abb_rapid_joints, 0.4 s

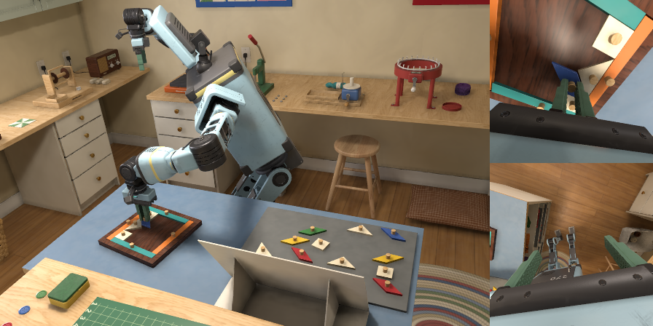R joints 156 38 -81 99 -52 115 -109, 390 -185 447, 0 0 -100, 0 -100 0, 110. L joints -35 99 45 114 -93 73 94, 403 452 49, 0 0 -100, 89 -45 0, 13. Torso joints 401. Base. Camera 110 1813 971, -6 -87 -48, -99 11 -8
T_ROB_R: MoveAbsJ [155.6,38.2,-81.4,98.5,-52.2,114.8,-108.7], vmax, fine, tool0;
T_ROB_R: g_MoveTo 110.0;
T_ROB_L: MoveAbsJ [-34.6,98.6,45.5,113.8,-92.9,73.5,94.4], vmax, fine, tool0;
T_ROB_L: g_MoveTo 13.4;
Set_torso [401.0];
Set_base [0.0,0.0,0.0];

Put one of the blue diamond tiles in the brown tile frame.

T_ROB_L: MoveAbsJ [-35.4,98.8,44.8,113.5,-93.4,72.1,94.1], vmax, fine, tool0;
T_ROB_L: g_MoveTo 0.4;
